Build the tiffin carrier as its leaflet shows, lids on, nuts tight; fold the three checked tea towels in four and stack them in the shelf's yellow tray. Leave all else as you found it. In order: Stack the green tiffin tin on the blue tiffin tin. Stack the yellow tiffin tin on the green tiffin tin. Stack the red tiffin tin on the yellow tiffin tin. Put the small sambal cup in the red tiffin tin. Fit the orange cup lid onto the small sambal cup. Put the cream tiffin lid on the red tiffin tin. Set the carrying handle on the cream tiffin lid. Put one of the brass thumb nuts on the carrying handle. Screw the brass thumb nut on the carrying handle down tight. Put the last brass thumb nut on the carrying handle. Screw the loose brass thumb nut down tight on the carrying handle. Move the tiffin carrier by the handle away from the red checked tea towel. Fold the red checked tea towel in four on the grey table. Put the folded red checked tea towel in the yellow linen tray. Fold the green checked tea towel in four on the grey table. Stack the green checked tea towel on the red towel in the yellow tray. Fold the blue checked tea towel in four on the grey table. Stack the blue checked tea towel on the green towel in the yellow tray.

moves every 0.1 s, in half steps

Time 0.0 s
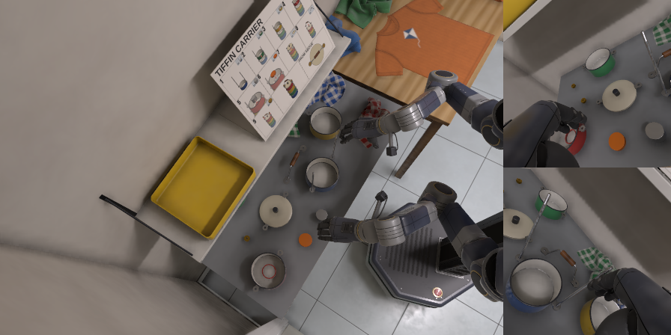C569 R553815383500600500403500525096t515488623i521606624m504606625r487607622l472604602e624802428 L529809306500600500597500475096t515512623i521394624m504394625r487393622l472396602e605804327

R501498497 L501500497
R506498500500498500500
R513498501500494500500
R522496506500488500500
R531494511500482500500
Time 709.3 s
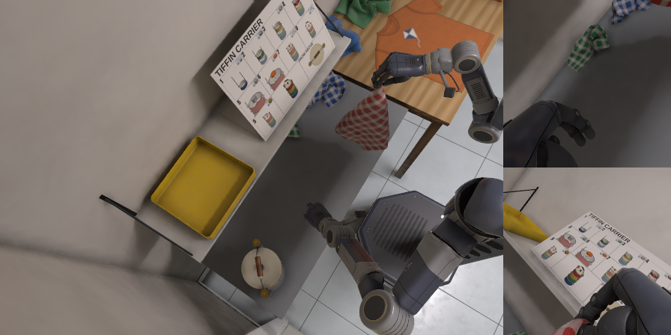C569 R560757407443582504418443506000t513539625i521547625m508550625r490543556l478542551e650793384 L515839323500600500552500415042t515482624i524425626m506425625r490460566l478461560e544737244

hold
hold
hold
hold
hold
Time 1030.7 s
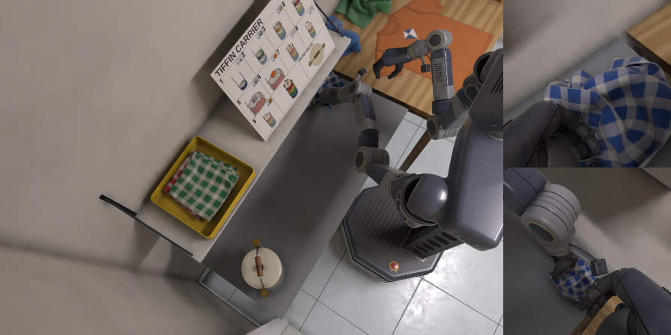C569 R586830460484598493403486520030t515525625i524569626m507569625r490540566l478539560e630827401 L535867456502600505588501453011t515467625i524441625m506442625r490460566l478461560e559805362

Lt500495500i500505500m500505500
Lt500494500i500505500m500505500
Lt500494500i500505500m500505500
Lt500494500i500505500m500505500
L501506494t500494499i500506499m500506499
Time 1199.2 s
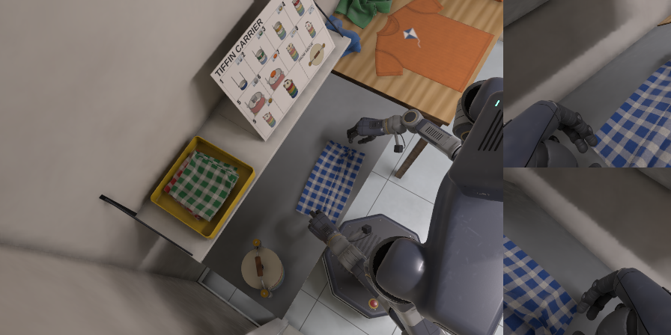C569 R555850401469595498407470523020t515530624i524565625m506565625r490540566l479539559e636782340 L516849323489594531563531428019t515469624i524435625m506435625r490460566l478461560e575774230

R475502488498504487500t501508498i499495499m500496499r500501498l500500498 L502506518488496493500t500501500i500501500m500501500l501500500
R474502486498502487500t500501500i500498500m500498500r501500500l500500501e503502515 L501504516490496492500t500497500
R476502485498502487500t500499500i500501500m500501500r500500501l500500501 L501504516490496492500t500501501i500501501m500501501
R477502487498502487500t500501500i500499500m500499500r500500501l500500501 L501504516490496492500t500498500i500501500
R477504487498504487500t499499500m500499500 L499504517491496494500t501493498i500504499m500504499r500499498l500500498
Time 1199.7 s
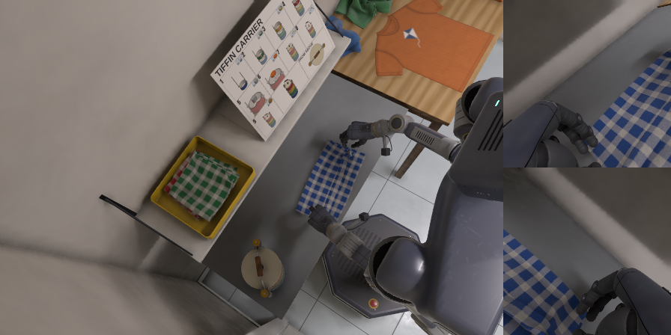C569 R549851398481598497405482526016t515533624i524563625m506564625r490540566l479539560e635783343 L517851327495598521567519428017t515468624i524437626m506437625r490460566l479461560e582776243

R477506487496504486500t500504499m500497499r500500499l500500499 L499506517491496494500t500498500i500502500m500501500r500500501l499500500
R480506487497502488500t499499500m500499500r500499500l501500500 L501506516490496492500t500495499i500503500m500503499r500500499l500500499
R481510486498502487500t500503500i500499500m500499500r500500499 L503508515490494492500t500502500i500499500m500500501r500500501l500500501
R483512485498504487500t501508498i500496499m500497499r500500497l500500498 L501510516490494492500t500495499i500503499m500504499r500500498l501500499e509504547
R486516485497504488500t502515495i499493498m500493497l500500497 L502514518490494492500t500504501i500499500m500500501r500500501l500500501
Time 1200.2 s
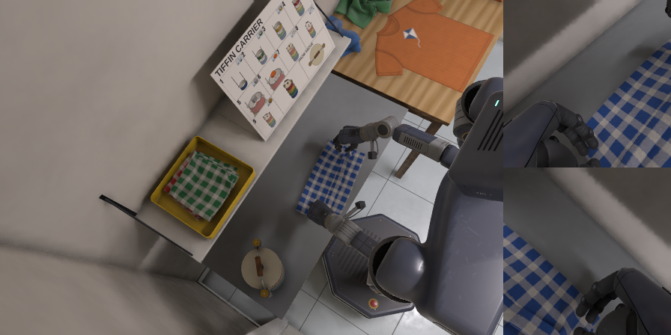C569 R544854394494600495404495529009t515536623i523560625m506561625r490540565l479539559e630785344 L517853332501599511572507431009t515464623i524440625m506440625r490460565l479461559e585778255

R487518484498504489500t500496501i500501501m500500501r500500501l500500501 L504516517493494493500
R487520484498504489500m500503502r500500502l500500502 L504518517493494493500i500499501l500500501
R488520486498504489500 L503520515493494493500m500499500
R491522487499504491500r500500501 L500522514493492493500
R493524490 L502524513493494493500
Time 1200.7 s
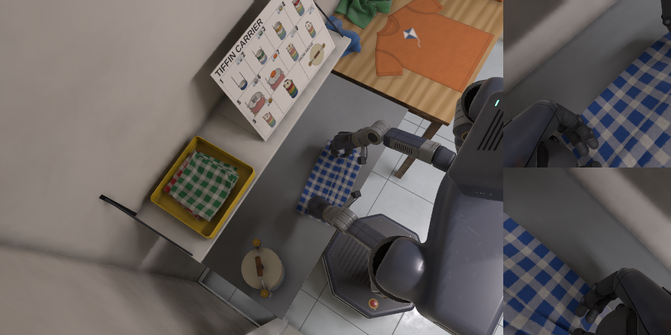C569 R541860390503600493406506533013t515533624i523561626m506561625r490540566l479539560e625787345 L518859337507600503576497435013t515467624i524439626m506439625r490460566l478461560e584780265

R496524493501500497500 L504528509495496496500
R499524496 L503528505
R501518497 L500524500500500500500
R502514499 L501520497
R502510499 L502514499
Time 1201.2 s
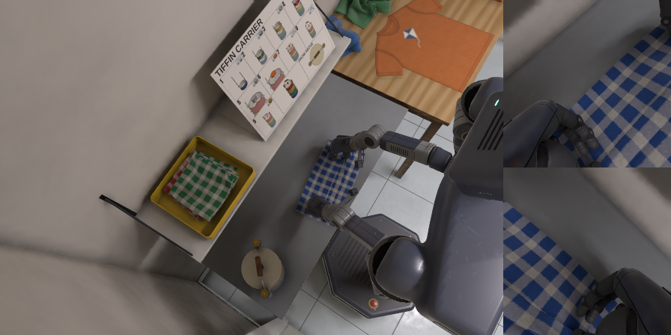C569 R540866390505600493406507533013t515533624i523561626m506561625r490540566l479539560e623787346 L518866338509600501577493437013t515467624i524439626m506439625r490460566l478461560e581781268

R502508499 L502510499
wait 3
Li500499500
hold
Rt500498500i500502500m500503500 Lt500502501i500497500m500497501
R505500497 L504502495t500502500
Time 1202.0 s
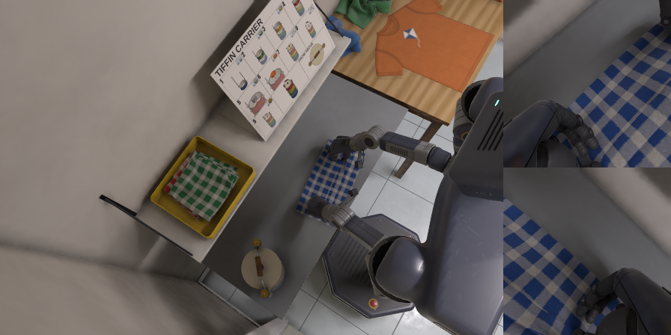C569 R540867390504600493406507533014t515532624i523561626m506561625r490540566l479539560e623787346 L518867338509600501577494436014t515468624i523439625m506439625r490460566l478461560e581782268

R507500496501500502500t500496500i500504500m500505500 L504502495501500502500t500503500i500495500m500494501
R505500497i500504499m500505500 L506502494i501495500
R505500497499500503500t500495500i500506499m500506500 L506502494501498502500t500504500i500495500m501493501
R505500497t500497500m500505500 L504502495m501493501
R505500497501500502500t500496500i500504500m500507500 L504502495501500502500t500504500i500498500m500492500
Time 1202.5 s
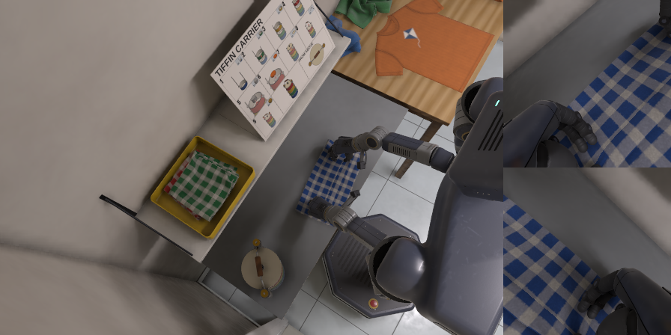C569 R542867389503600493406505533026t515527624i523568625m506568625r490540566l479539560e625787346 L519867337508600502578495437023t515471624i524433625m507434625r490460566l478461560e582781268

R505500497502500503500t500497500 L505502497t500503500m500493501
R505500497t500495500i500503501m500507501 L504500495t500504500i500497500m500492501
R505498497 L504500495i500497500
R505498497t500494500i500504500m500506501 L504502495503500501500t500504500i500496500m500493501
R506500498t500496500 L504502495i500498500
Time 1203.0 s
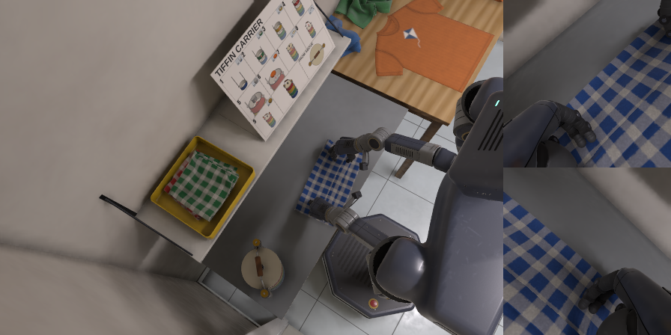C569 R543867389501600494406503533037t515522624i523572626m506576625r490540566l479539560e627786345 L520867336507600503577497437034t515476624i524429625m507427625r490460566l478461560e584780267

R506500498501500502500t500496500i500504500m501505500 L505502497t500504500i500497500m500493501
R505500497 L505502497
R505500497t500496500i500504500m500505500 L504502495t500504500i500497500m500494501
R503500498 L504502495
R503500498t500496500i500504500m500504500 L504502495500500500500t500504500i500497500m499494501
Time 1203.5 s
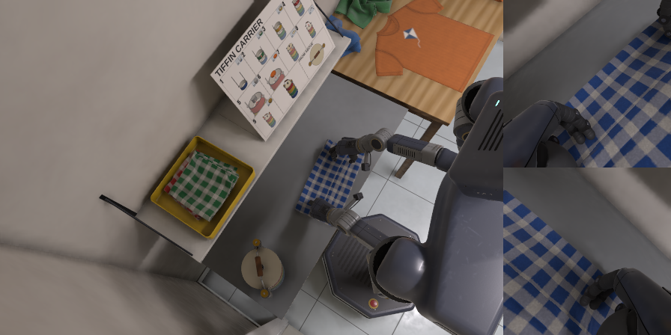C569 R544867388500600494406502533048t515516624i523577625m507582625r490540566l479539560e628786345 L521867336506600504577497437043t515481624i524425625m507422625r490460566l478461560e585779266

R505500497t500497500 L504502495
R505500497501500502500t500496500i500504500m500504500 L504502495t500504500i500497500m499494501
R505500497
R505500497t500495500i500504500m500504500 L502502496500500500500t500504500i500496500m500494500
R505500497i500503500 L504502495i500497500
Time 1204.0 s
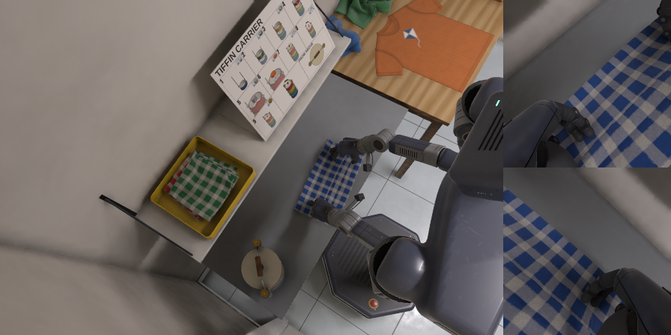C569 R546867388500600495406501533058t515511624i523582625m507586625r490540566l479539560e630785344 L522867335506600504577498437052t515486624i524421625m506417625r490460566l478461560e586779266

R505500497t500495500i500505500m499505500 L504502495t500503500i500496500m500494500e500500493
R505500497i500503500 L504502495500500500500m500496501e498502489
R505500497t500496500i500504500m499505500 L504502495t500503500i500497500m500496501e497500492
R503500498 L504502495500500500500e499500496
R504500499t500496500i500504500m500504501 Lt501504500i500496500m500496501e501500497
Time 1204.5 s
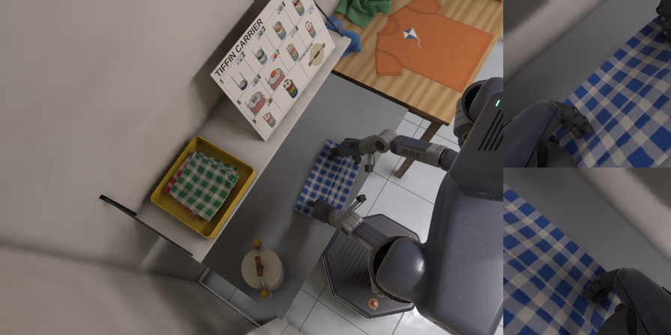C569 R547867387500600495406501533070t515506624i524588625m506592625r490540566l479539560e631785344 L523867334505600505577499437061t514490624i524416625m506412625r490460566l478461560e586779264

R506500498 L504502495i500497500
R505500497t501496500i500505500m501504500 L504502495t500504500i500496500m500495500
R505502497500500500500i500503500 L504504495500500500500t500503500
hold
R503500498 Lm500499501
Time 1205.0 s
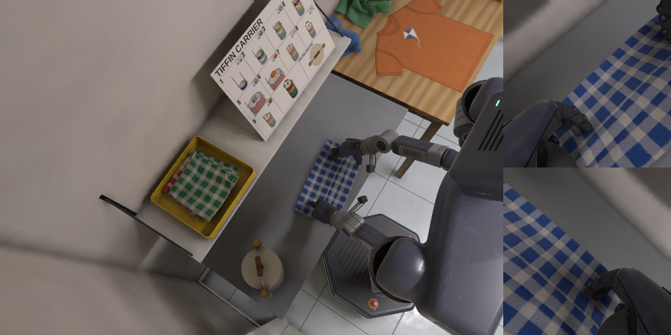C569 R548867387499600495406501533079t515501624i524593626m506597625r490540566l479539560e632784344 L524867334505600505577500437069t515494624i524412625m506408625r490460566l478461560e587778264

R502500499500500500500t500499500m500499501 L501502497m500500501
Rm500498501 Lm500501501
Rm500497501
R499496498t500501500m499500500 L502498499t500498500i500501500
R501488497t500508501i500497501m500497500r500500499l500500499 L502490499t500492500i500504500m500503500r500500499l501500499
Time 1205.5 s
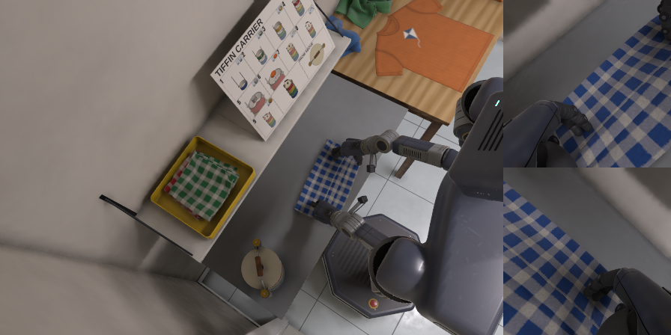C569 R548867387499600495406501533079t515500624i524593626m506596626r490540566l479539560e632784344 L524867333505600505577499437070t515494624i524412625m506409626r490460566l478461560e587778264

R500480500t500515501i500493501m500494500r500500497l501500497 L499482498t501486500i499507500m500506499r500500497l501500497
R500478500t500519500i500491501m500491500 L499478498t501482499i499509500m500509499
R495478503t500499499i500499499m500495499r500500501l500500501 L496476501i499508500m500508499r500500497l501500497
R489478509500498500500i500501499m500497500 L484478505500502500500t499508500i500498500m500502500r500500502l500500502
R480480518500496500500t500495500i500500499m500495500 L472482509497502499500t499504501i501500500m500500501r500500503
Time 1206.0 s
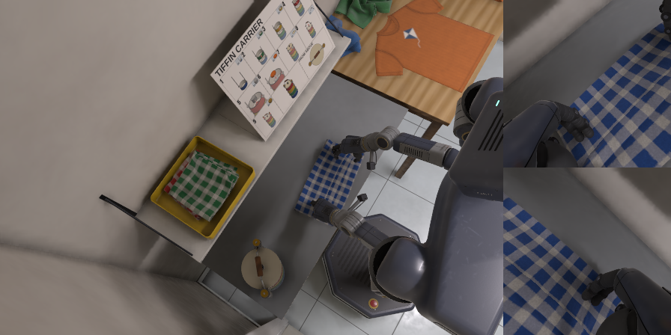C569 R547861388499600495406501533062t515510625i524587626m506588625r490540565l479539559e632784343 L522861334505600505577499436043t516478624i523421625m506418625r490460563l479461557e587778262

R472488523499494498500i500496500 L462488511497502499500t499509501i501498500m500501501r500500502
R470492527499494498500t500505500m500495500 L458492513499504498500t500499500i500504500m500505500r500500501
R471492529499496498500i500495500m500495500 L458494513i500504500m500505500
R471492529499496498500t500509500i500489500m500495500 L460494512498504501500t500495500i500505500m500505500
R471494529502494499500t500504500m500495500 L460494512i500505500m500505500
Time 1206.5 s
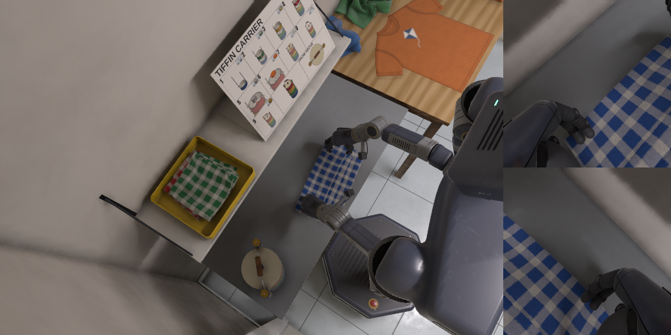C569 R539859396501600493404503528051t515514625i524580626m506580626r490540566l478539560e621788346 L511859338506600502575497434045t515483624i524423625m506423625r490460566l479461559e576784262

R471496529502494499500t500509500i500495500m500495500 L461496514500502500500t500496500i500505500m500505500
R473500528t500503500i500495500m500495500 L462500511499502498500t500499500i500501500m500502500
R472504526500498500500t500504500i500495500m500495500 L462504511t500495499i500502499m500502499
R475510524t500504500m500495500 L464510511t500498500i500503500m500503500
R479516519t500502500m500499500 L472516509t500498500i500502500m500502500
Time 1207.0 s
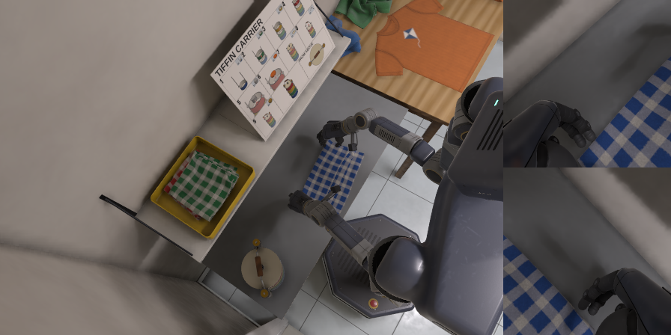C569 R531860404502600494403503525035t515521625i524570626m506572626r490540566l478539560e608790349 L500860342506600501574496433034t515477624i524428625m506428625r490460566l479461559e562788262

R488524510t500508499i500496499m500496499r500500499l501500499 L482522505t500494499i500504500m500504499r500500498l500500499
R496526505t500502499i500499499m500498499r499500500l501500500 L492524503t500499500i500501500m500501500r500499500l500500501
R501522502t500508498i500496499m500495499r500500499l500500499 L498522501t500493498i500503499m500504499r500500499l500500499
R502516499t499498500i500502500m500500501r500500501l500500501 L502518499t500500501i500501500m500500501r500500501l500500501
R502512499 L501514497t500494499i500503500m500503500r500500499l500500499
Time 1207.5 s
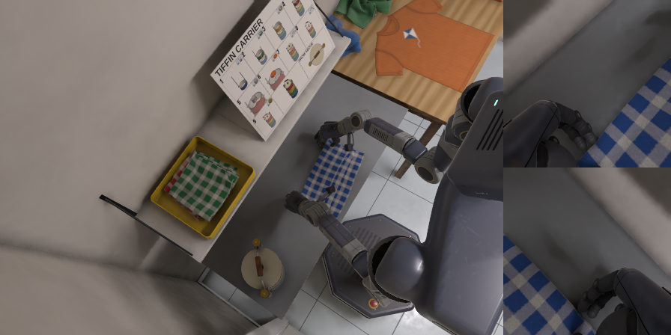C569 R529866406502600494403503525024t515528623i524566625m506568625r490540565l479539559e603790351 L498866343506600501574496433025t515472623i524432625m506432625r490460565l478461559e555789262

R500508500i500503501 L501510497t500504501i500499501m500499501r500500501l500500501
hold
L502500499
Lt500503501i500499500m500497501
hold
R501500497t500504501i500494500m500494500 Lt500496500i500506500m500504500
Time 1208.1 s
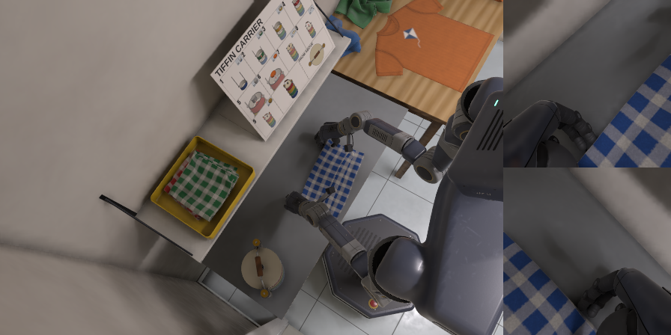C569 R529867406502600494403503525030t515524624i524570626m506569626r490540566l479539560e603790351 L497867343506600502574497433029t515476625i524431626m506432625r490460566l478461560e554789262

Lt500494500i500505500
Rt500505500i500494500m500494500 L502502499t500494500i500506500m500505500
Rt500506500i500494500m500494500 Lt500495500i500506500m500505500
Rt500506500i500494500m500494500 Lt500495500i500506500m500504500
Rt500506500i500494500m500494500 Lt500494500i500506500m500505500
